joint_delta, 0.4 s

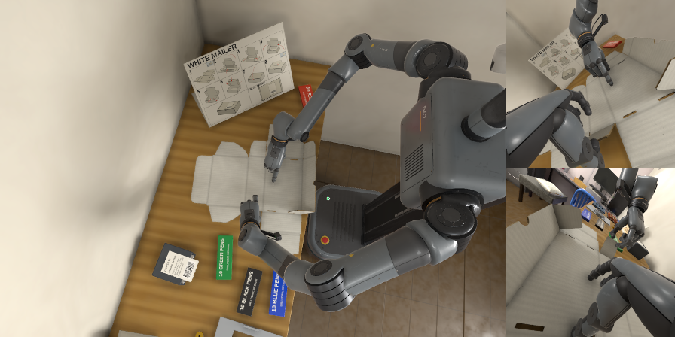R joints 35 43 -72 93 69 -32 -28, 472 -54 17, 0 2 -100, 24 97 2, 59, tips 16 -5 124, 28 95 126, 6 45 64, -14 43 57. L joints 73 50 -129 80 30 24 41, 533 151 57, 2 -9 -100, -25 96 -10, 27, tips 18 -16 107, 27 -77 109, 6 -44 75, -13 -41 67. Torso joints 803. Base. Camera 487 405 1309, 5 -33 -94, -99 -15 -1

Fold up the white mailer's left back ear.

R502483492476493497500484t501512501i500494501m500500500r500500500 L499487491465499532514497t500497499i500500500m500500500r500500500 T499 B500500499
